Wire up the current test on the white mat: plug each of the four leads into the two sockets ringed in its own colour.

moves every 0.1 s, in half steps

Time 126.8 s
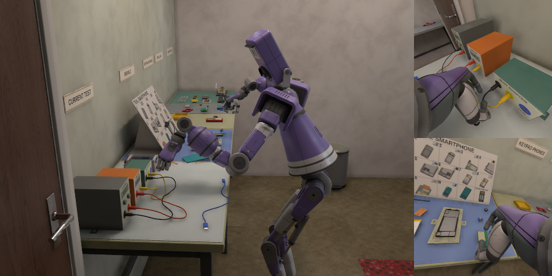C517 R533644848486596474413500548015t517525607i517568608m506543574r490540566e633606868 L447661668473593526538485591012t517472607i517434607m506456574r490460566e531656662

R459518394500494500500 L521480522498536504500
R461518396498494501500 L521480522497536502500
R461520396498494501500e397474507 L519480521497538502500
R462520394500494500500e388472501 L519480521497538502500
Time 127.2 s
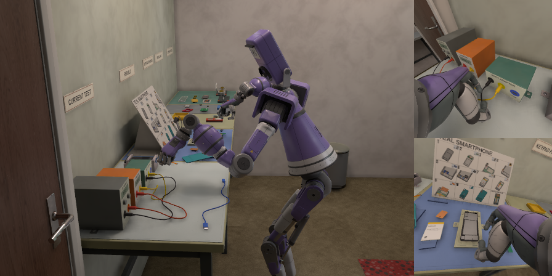C517 R524649823487596473410500544016t517525607i517568608m506543574r490540566e613602871 L452656673479593531564489576012t517472607i517434607m506456574r490460566e535656658

R461518396500494500500 L519480521497538502500
R461520396499494498500 L521480522497538502500
R461518396500494500500 L519480521497536502500
R462518394498494501500 L521480522497536502500
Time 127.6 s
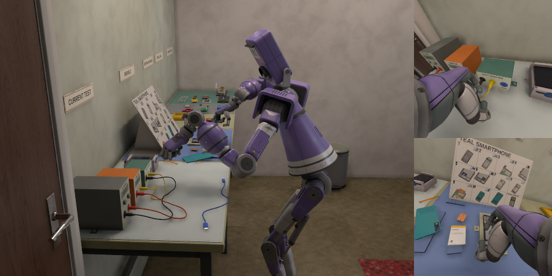C517 R517652804489596473409500540016t517525607i517568608m506543574r490540566e587599867 L456652677485593533580492559012t517472607i517434607m506456574r490460566e537655655

R462518394498494501500e382500447 L518480522498538504500
R461520396500494500500e384500433 L519478523498538504500
R459520394500494500500e391504425 L521480522497538502500
R462518394500494500500 L519478521497538502500
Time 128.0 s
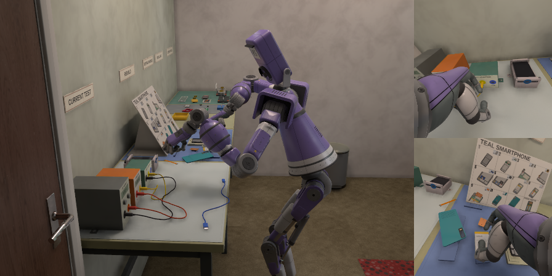C517 R507656779490596473407500536016t517525607i517568608m506543574r490540566e562599853 L461647683493594533595496532012t517472607i517434607m506456574r490460566e538654653

R463518396500494500500 L519482521497536502500e503482480
R462516397500494503500 L521478522497536502500e509472471
R462518397498494501500 L521480522497536502500e504476478
R463520396500494500500 L519480523498538504500
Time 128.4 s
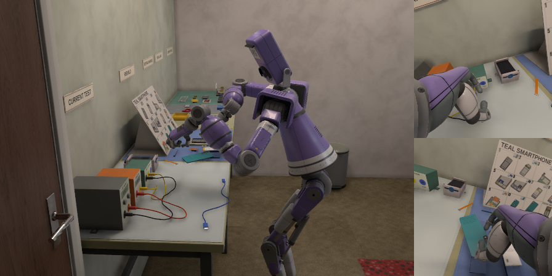C517 R500660757491596472405500532016t517525607i517568608m506543574r490540566e545602835 L466643687500595531600498505012t517472607i517434607m506456574r490460566e539649649

R465518402500496500500 L518482522498536504500
R468514413498496501500 L515482518498530501500
R477512436498496501500 L512488514498522501500
R484508457 L509492509498516501500
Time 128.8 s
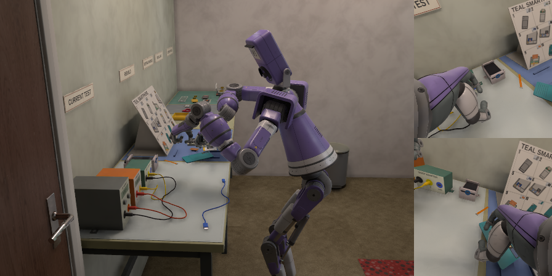C517 R494664740492596472404501529016t517525607i517568608m506543574r490540566e537606818 L469640691505596529599500485012t517472607i517434607m506456574r490460566e537647648

R492502481 L503496505
L501498502
hold
hold
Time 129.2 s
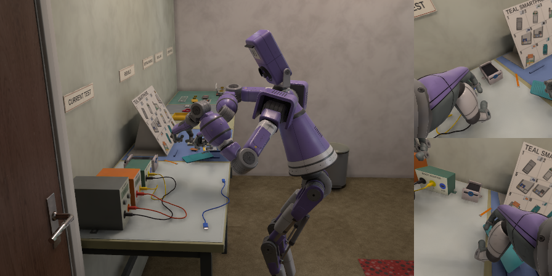C517 R492664736492596472404500529016t517525607i517568608m506543574r490540566e536606815 L470639692506596528598500480012t517472607i517434607m506456574r490460566e537647648

hold
B500502501
B499504502
B499508504
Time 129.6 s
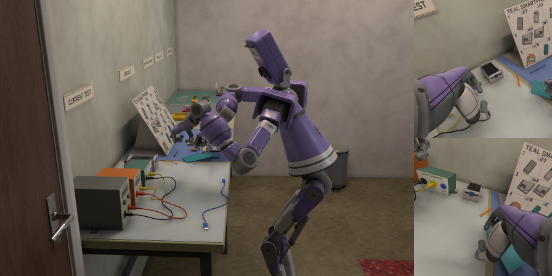C517 R492664734492596472404500528016t517525607i517568608m506543574r490540566e536606814 L470639690505596528598500480012t517472607i517434607m506456574r490460566e537647647

B499511505
B499514507
R499502498 B498517508
B497519510
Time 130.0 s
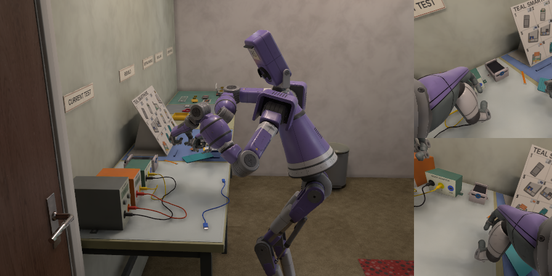C517 R490664726493596471403500526016t517525607i517568608m506543574r490540566e533606808 L469639681505596528598500482012t517472607i517434607m506456574r490460566e537647640

B497522511
B497525513
B497528514
B496530515
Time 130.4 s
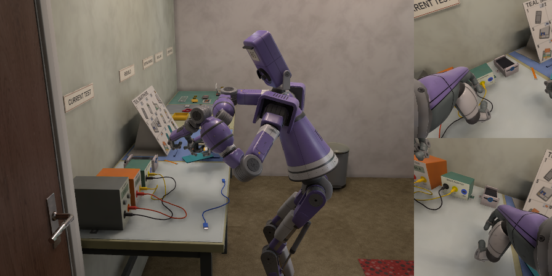C517 R488664711494596471403500522016t517525607i517568608m506543574r490540566e528606795 L469639665504596529599500486012t517472607i517434607m506456574r490460566e539647628

B496532516
B495534517
B495536517
B495537518
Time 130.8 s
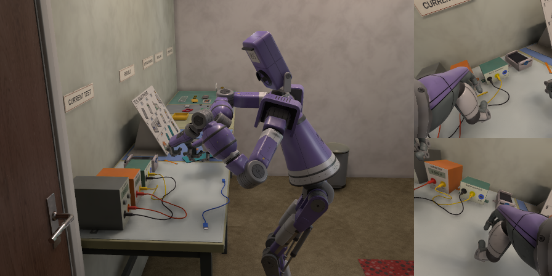C517 R487664693495596471402500518016t517525607i517568608m506543574r490540566e523606777 L470639647502596529600500491012t517472607i517434607m506456574r490460566e541647610

B495538519
B495539519
B495540520
B495539520
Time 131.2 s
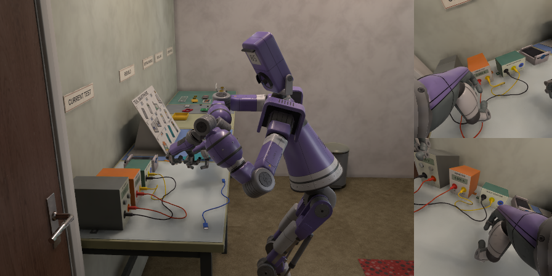C517 R486664670497596471401500512016t517525607i517568608m506543574r490540566e517606756 L472639623501596529600500496012t517472607i517434607m506456574r490460566e545647591

B494540520
B494541520
B495540520
B495539520
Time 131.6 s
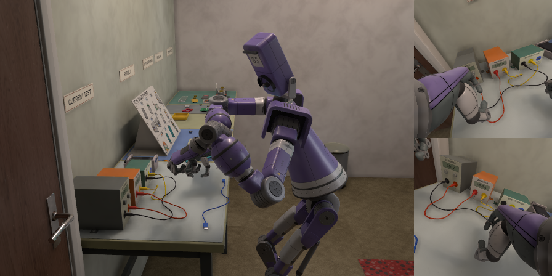C517 R487664643498596471400500506016t517525607i517568608m506543574r490540566e512606734 L476639595499596529600500503012t517472607i517434607m506456574r490460566e550647571

B495538519
B495538518
B495537518
B495536518
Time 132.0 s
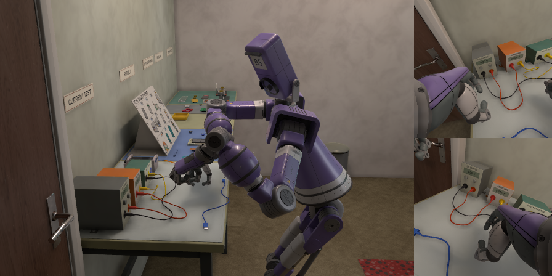C517 R489664624500596471400500501016t517525607i517568608m506543574r490540566e509606713 L480639575497596529600500508012t517472607i517434607m506456574r490460566e556647552

B496533517
B496531516
B496529515
B497527513
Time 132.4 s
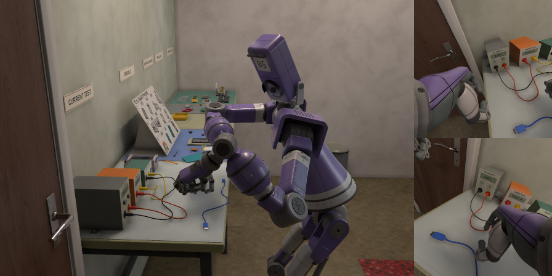C517 R492664603501596471400500496016t517525607i517568608m506543574r490540566e508606695 L485639554496596529599500513012t517472607i517434607m506456574r490460566e562647537

B497525512
B497522511
B497519510
B498516508
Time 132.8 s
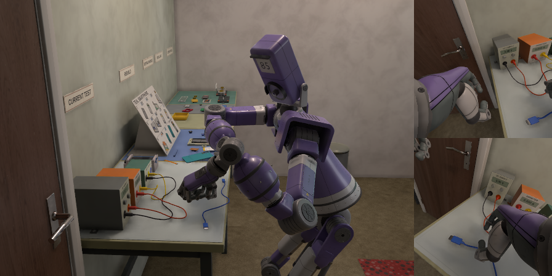C517 R494664591502596471400500493016t517525607i517568608m506543574r490540566e507606682 L489639542495596529599500516012t517472607i517434607m506456574r490460566e567647526

B499513506
B499510505
B499507503
B500504502
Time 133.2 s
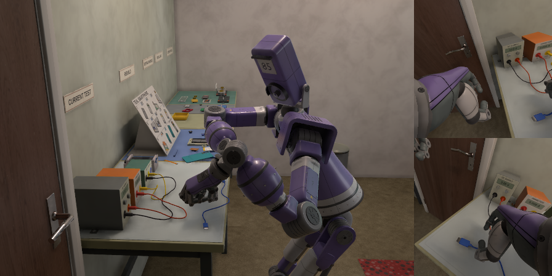C517 R495664586503596471400500491016t517525607i517568608m506543574r490540566e507606676 L490639537495596529598500517012t517472607i517434607m506456574r490460566e569647521

hold
hold
hold
hold
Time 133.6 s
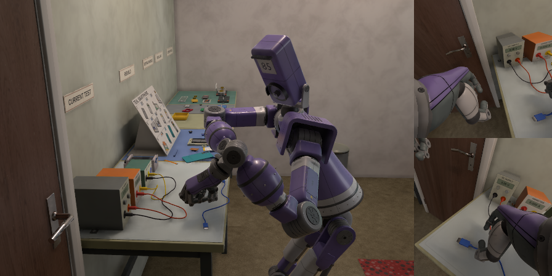C517 R495664586503596471400500491016t517525607i517568608m506543574r490540566e507606676 L490639537495596528598500517012t517472607i517434607m506456574r490460566e569647521

hold
hold
hold
R502502486
R504508470e503522473
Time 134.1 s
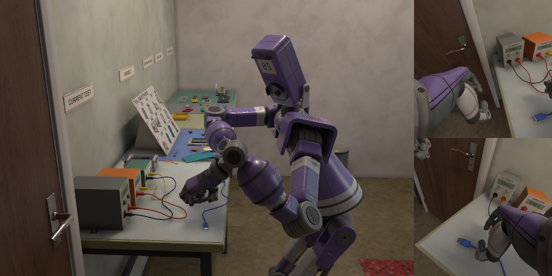C517 R495664585503596471400500491016t517525607i517568608m506543574r490540566e507606675 L490639537495596528598500517012t517472607i517434607m506456574r490460566e569647521

R505518455500498500500e506550464
R505530452e511570460
R503542469e512572475
R502550489e511568492
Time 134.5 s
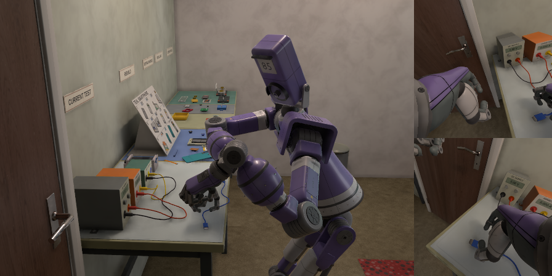C517 R496670576503596471400501490016t517525607i517568608m506543574r490540566e509619668 L490639536495596528598500517012t517472607i517434607m506456574r490460566e569647521

R502554499e513566501
R500552500e515560504
R500548500e514546502
R500538500
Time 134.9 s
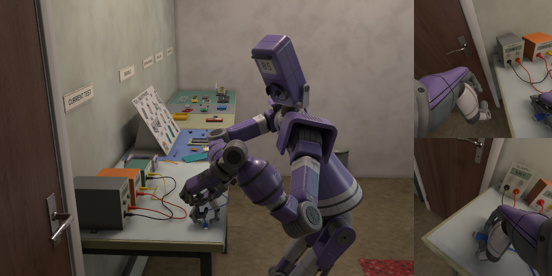C517 R496680576503596471400500490016t517525607i517568608m506543574r490540566e511631668 L490639537495596528598500517012t517472607i517434607m506456574r490460566e569647521

R500520500
hold
hold
Rt500503500i500497500
Rt500505500i500495500
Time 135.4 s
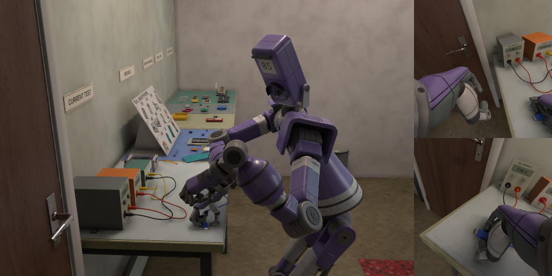C517 R496684576503596471400500490015t517526606i517568607m506543574r490540566e512632668 L490639537495596528598500517012t517472607i517434607m506456574r490460566e569647521

hold
Ri500495500
Ri501495500
Rt500503500i501495500
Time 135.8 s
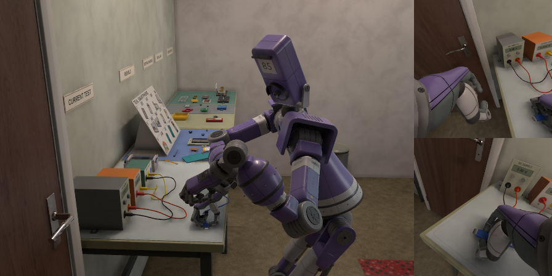C517 R496684576503596471400500490008t517529606i518562608m506543574r490540566e512632668 L490639537495596529598500517012t517472607i517434607m506456574r490460566e569647521

Rt500503500i501495500
Rt500501500i500499500
Rt500502499i500498498m500500499r500500499
Rt501505498i501495497m500500497r500500497
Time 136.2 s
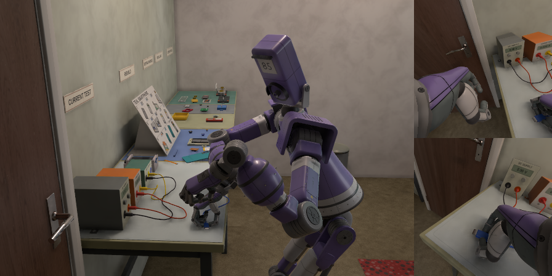C517 R496684576503596471400500490006t518530606i518560608m506543574r490540566e512632668 L490639537495596528598500517012t517472607i517434607m506456574r490460566e569647521

Rt500507497i501493496
Rm500500497r500500497
Rt500507497i501491496m500500497r500500497
Rm500500497r500500497
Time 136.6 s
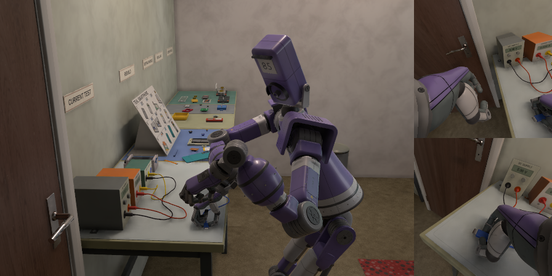C517 R496684576503596471400500490005t518532606i518560608m507544570r490541562e512632668 L490639536495596528598500517012t517472607i517434607m506456574r490460566e569647521

Rm500500497r500500497
hold
R498490501m500500497r500501497
R496476505
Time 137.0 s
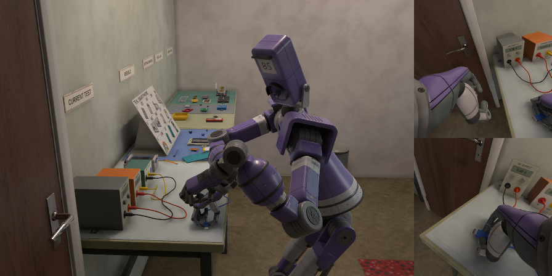C517 R496682576503596471400500490005t518532607i518560608m507544566r490541558e512632668 L490639536495596529598500517012t517472607i517434607m506456574r490460566e569647521

R493466525500510500500t500505497i502492496m500500497r500501498
R489466550500520500500t499503498i501494497m500501498r500501498
R483474573499528498500t499502499i501495498r500501499
R477478589498534497500m500501500r500501500
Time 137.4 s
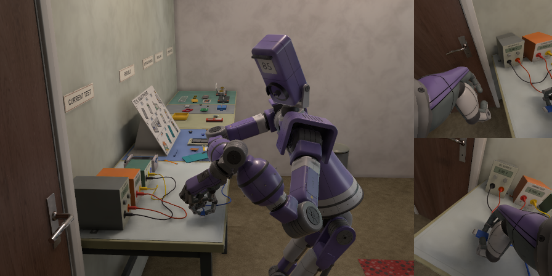C517 R493676586499595470400500503005t518532607i518560608m507544563r490542556e510629675 L490639536495596529598500517012t517472607i517434607m506456574r490460566e569647521

R476480595499536498500t500503498i501494497
R476480598499538498500t500504497i501493496
R478480597500538497500t500505497i501492496m500500499e495476559
R477480592500538497500i502491495r500500499e496468557
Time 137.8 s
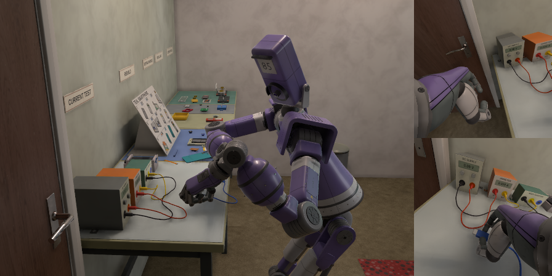C517 R488671608492595470406502533005t518532607i518560608m507545563r490543556e509627688 L490639537495596529598500517012t517472607i517434607m506456574r490460566e569647521

R475480593499538498500t500506497e496456557
R475480596499538498500e498448560
R476480595500536497500e503452557
R476480595500536497500e510462556
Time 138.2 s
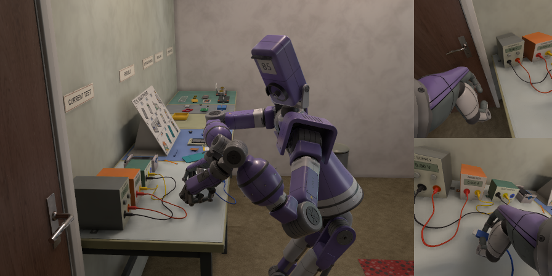C517 R482667629485595472418504557005t518532607i518560608m507545563r490543556e509617701 L490639536495596529598500517012t517472607i517434607m506456574r490460566e569647520

R476482595498538497500t500505497i501492496e513460557
R477480592498538497500t500504497e516464555
R477480592500536497500t500502498i501495497
R477480592500536497500m500500501r500500501
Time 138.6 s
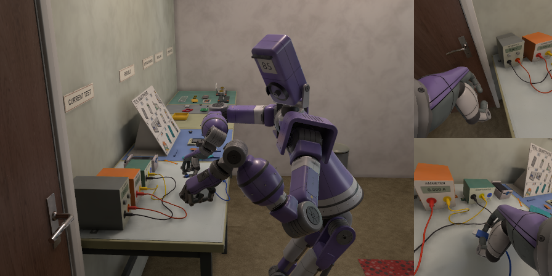C517 R477663649479595475437506577005t518532606i518560608m507545563r490543556e512611713 L490639536495596529598500517012t517472607i517434607m506456574r490460566e569646521

R476482595499538498500e523470550
R475480593499538498500m500500502r500500502e522464545
R472482588499536498500
R464490581499536498500
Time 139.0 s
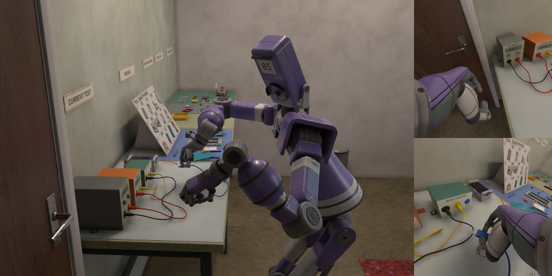C517 R471659668474595480460508591005t518532606i518560608m507545565r490543558e518606723 L490639536495596529598500517012t517472607i517434607m506456574r490460566e569647521

R445500568499538498500
R427512556500538497500
R419520545499538498500
R423526540499536498500t500503498i501493497
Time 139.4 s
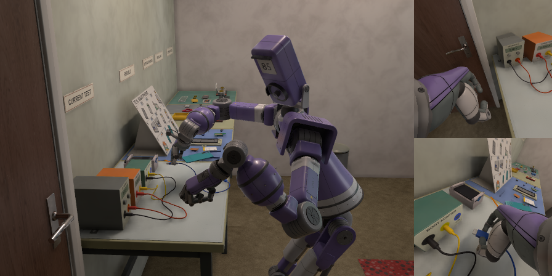C517 R456662680472595486487510599005t518532606i518560608m507545565r490543558e517607722 L490639536495596528598500517012t517472607i517434607m506456574r490460566e569647520

R438540534499534498500m500500499r500500499
R452552526500530500500t500504498i501492496
R469546515501522502500t500505497i502491495m500500498
R480532509500514500500t500506497r500500499
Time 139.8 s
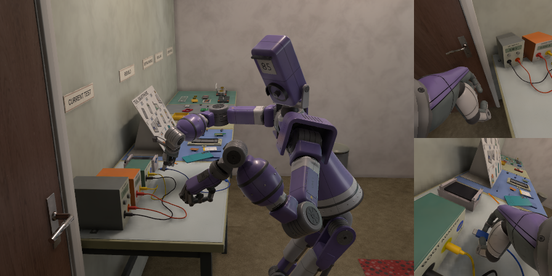C517 R447671685470595492507510599005t518532606i519560608m507545563r490543557e513612715 L490639536495596528598500517012t517472607i517434607m506456574r490460566e569647520

R489516505500506500500t499505498i501492496
Rt499502498i500494497
Rt500501499m500500501
Ri501495497r500500501
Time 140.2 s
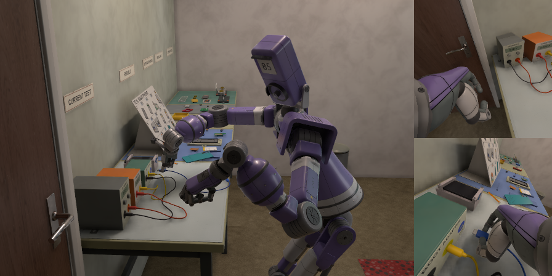C517 R446672686470595492508510599006t518532607i518560608m507545563r490543556e513613713 L490639536495596528598500517012t517472607i517434607m506456574r490460566e569647520

Rm500500502
hold
hold
hold
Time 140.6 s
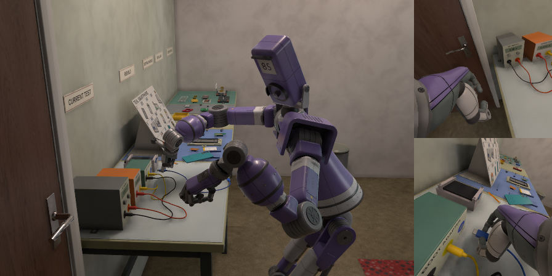C517 R446672686470595492508510599006t518532607i518560608m507545565r490543557e513613713 L490639536495596529598500517012t517472607i517434607m506456574r490460566e569647520

hold
hold
hold
hold
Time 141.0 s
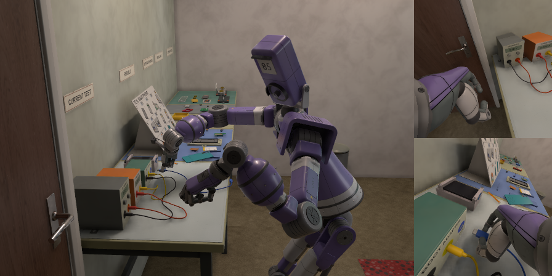C517 R446672686470595492508510599006t518532607i519560608m507545565r490543557e513613713 L490639536495596529598500517012t517472607i517434607m506456574r490460566e569647520

hold
hold
hold
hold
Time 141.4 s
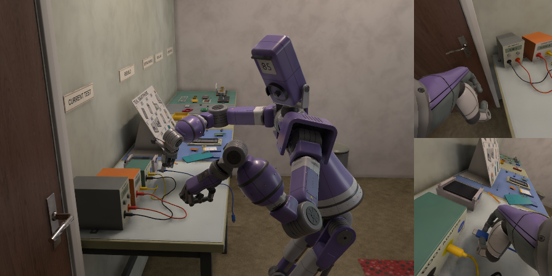C517 R446672686470595492508510599006t518532607i519560608m507545565r490543557e513613713 L490639536495596529598500517012t517472607i517434607m506456574r490460566e569647520

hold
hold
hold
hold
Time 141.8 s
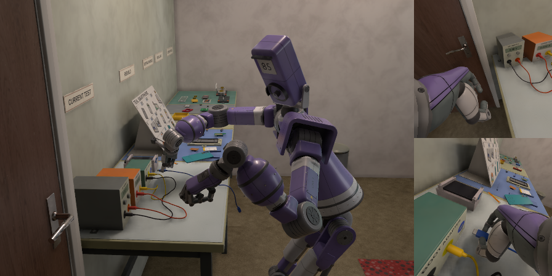C517 R446672686470595492508510599006t518532607i519560608m507545565r490543557e513613713 L490639536495596529598500517012t517472607i517434607m506456574r490460566e569647520

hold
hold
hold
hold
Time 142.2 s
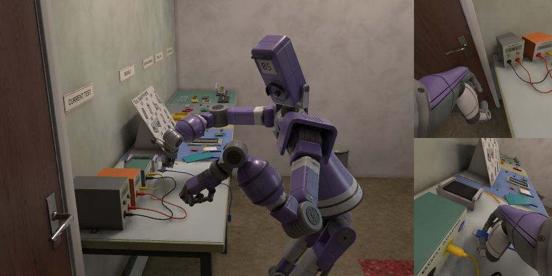C517 R446672686470595492508510599006t518532607i519560608m507545565r490543557e513613713 L490639536495596529598500517012t517472607i517434607m506456574r490460566e569647520

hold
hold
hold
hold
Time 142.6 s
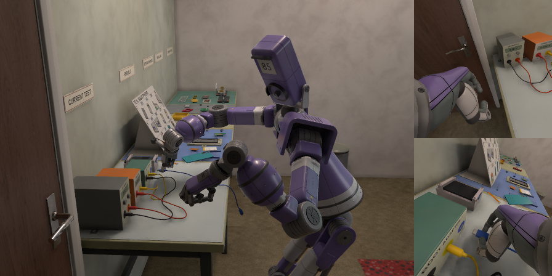C517 R446672686470595492508510599006t518532607i519560608m507545565r490543557e513613713 L490639536495596529598500517012t517472607i517434607m506456574r490460566e569647520

R488500501502500499500
R477500502502500496500
R471500501504500495500
R471500501504500495500
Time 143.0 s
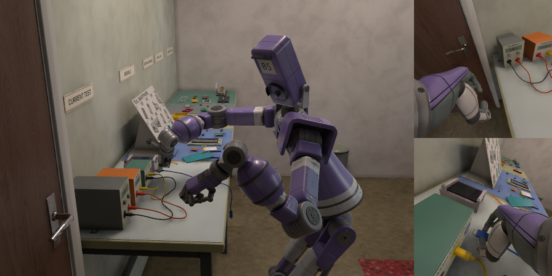C517 R441672686473596494508508599006t518532607i519560608m507545565r490543557e511613709 L490639536495596528598500517012t517472607i517434607m506456574r490460566e569647520

R477500502
R484500502
R488500501501500502500
R491500501
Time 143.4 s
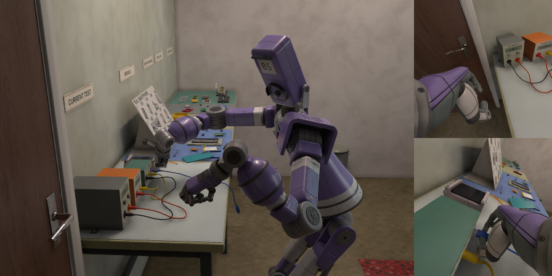C517 R438672686474596495508507599006t518532607i519560608m507545565r490543557e510613705 L490639537495596528598500517012t517472607i517434607m506456574r490460566e569647520

R493500500
Rt500503498i501494497
Ri501493497m500500499
Rt500504498r500500499
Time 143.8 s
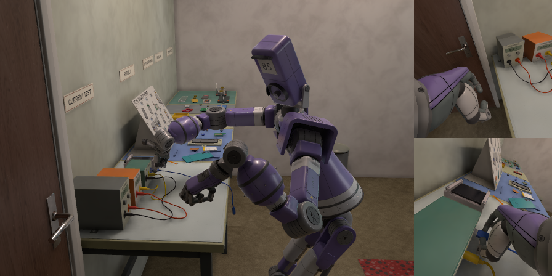C517 R438672686473596495508507599005t517532606i518560608m507545564r490543557e509613704 L490639536495596528598500517012t517472607i517434607m506456574r490460566e569647520

Rt500505497i501491496m500500498
Rt501506497
Ri502490495
hold
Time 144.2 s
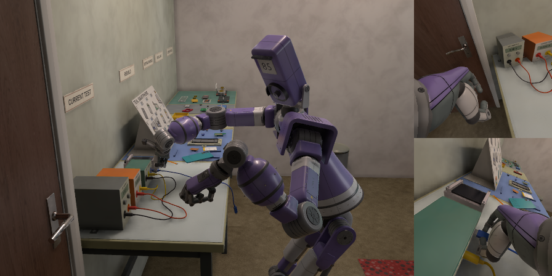C517 R437672686473596495508507599005t517532606i518560608m507545563r490543556e509613704 L490639536495596529598500517012t517472607i517434607m506456574r490460566e569647520

hold
hold
hold
hold
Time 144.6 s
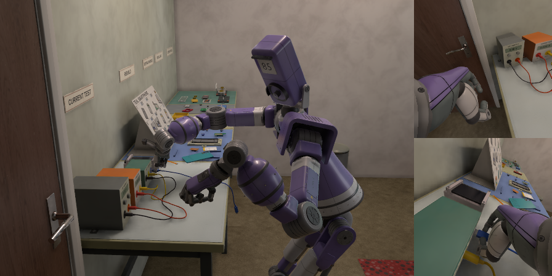C517 R437672686473596495508507599005t517532606i518560608m507545563r490543556e509613704 L490639536495596529598500517012t517472607i517434607m506456574r490460566e569647520

hold
hold
hold
R493502500t501509495i502488493
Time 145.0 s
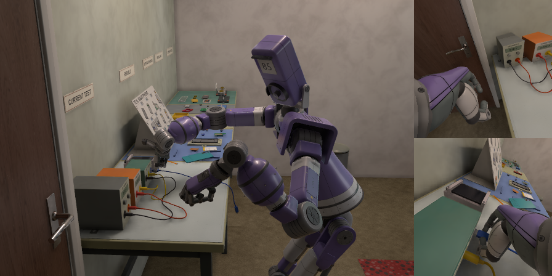C517 R437672686473596495508507599005t517532606i518560608m507545563r490543556e509613704 L490639536495596529598500517012t517472607i517434607m506456574r490460566e569647520

R487502499t502516491i504482488m500500501r500500501
R484500499t503522486i505477483
R483500500
Rt505523486i506475482r500500499
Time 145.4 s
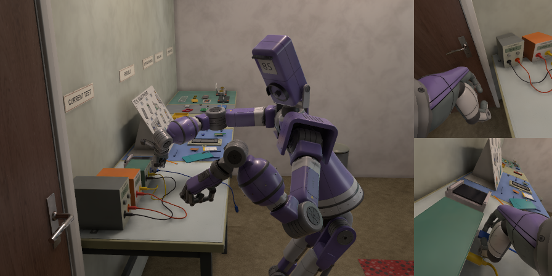C517 R436672686473596496509507599004t514534605i519560608m507545564r490543557e509614702 L491639537495596528598500517012t517472607i517434607m506456574r490460566e569647520

Rm500500499
R490500497t507521488i505477484
hold
hold
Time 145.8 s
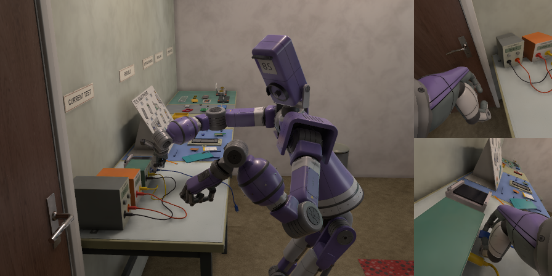C517 R436673686473596495509507599003t513534606i518559608m507545563r490543556e509614702 L491639537495596528598500517012t517472607i517434607m506456574r490460566e569647520

hold
hold
hold
R496500498t506517491i504482488
R500500500t502506498i501493497
